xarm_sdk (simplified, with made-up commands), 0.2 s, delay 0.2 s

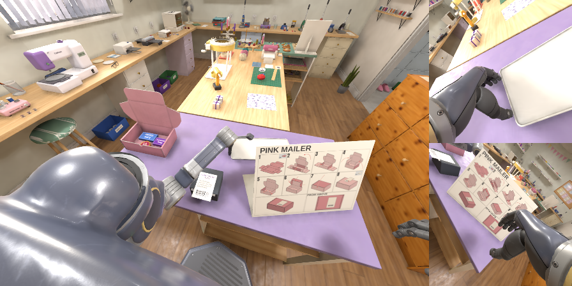R 377 -341 1011, 12 13 -98, 65 73 18, 60, tips 15 9 125, 21 84 126, 4 84 125, -13 85 121, -28 87 109. L 584 250 818, 7 -6 -100, -84 -54 -3, 80, tips 15 0 124, 21 -95 126, 4 -94 125, -12 -94 122, -28 -95 107. Base. Head 32 48. Camera 99 41 1430, 56 36 -74, 53 -85 0
right.set_servo_cartesian([377.5, -340.8, 1011.5, 169.8, 0.4, 138.2])
right.set_gripper_position(532)
right.move_thumb(15.0, 9.0, 124.8)
right.move_index(21.1, 84.0, 125.8)
right.move_middle(4.3, 84.0, 125.4)
right.move_ring(-12.6, 84.6, 121.4)
right.move_little(-27.8, 86.7, 109.2)
left.set_servo_cartesian([583.8, 249.6, 817.8, -178.3, -5.0, -57.8])
left.set_gripper_position(707)
left.move_thumb(14.7, 0.4, 124.1)
left.move_index(20.6, -95.1, 125.8)
left.move_middle(4.2, -93.6, 125.0)
left.move_ring(-12.0, -93.9, 122.1)
left.move_little(-28.0, -95.1, 107.0)
base.move(0.0, 0.0, 0.0)
head.move(32.2, 48.1)

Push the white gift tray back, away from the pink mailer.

right.set_servo_cartesian([377.6, -340.9, 1011.4, 169.8, 0.4, 138.2])
right.move_thumb(15.0, 8.8, 124.8)
right.move_index(21.1, 84.2, 125.8)
right.move_middle(4.3, 84.1, 125.4)
right.move_ring(-12.6, 84.8, 121.4)
right.move_little(-27.7, 86.4, 109.2)
left.set_servo_cartesian([621.6, 203.3, 818.1, -178.4, -5.1, -60.6])
left.set_gripper_position(705)
left.move_thumb(16.0, 1.1, 124.1)
left.move_index(21.0, -94.8, 125.9)
left.move_middle(4.2, -93.8, 125.0)
left.move_ring(-12.0, -94.1, 122.1)
left.move_little(-27.8, -94.8, 107.4)
head.move(32.0, 48.1)
